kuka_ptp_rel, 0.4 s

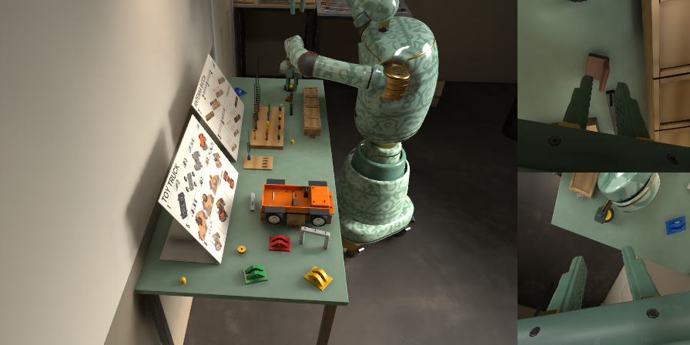R joints 153 36 -103 89 -103 140 -124, 450 -202 408, -1 -1 -100, 82 57 -2, 40. L joints 108 -10 -102 76 127 -95 -1, 456 -121 73, 0 0 -100, -91 41 0, 25. Torso joints 231. Base. Camera 503 1560 1017, 5 -75 -66, -100 -7 0

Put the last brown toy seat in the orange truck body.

L: PTP_REL {A1 -4.77, A2 -0.42, A3 -1.95, A4 -1.03, A5 -5.39, A6 3.17, A7 -1.37}
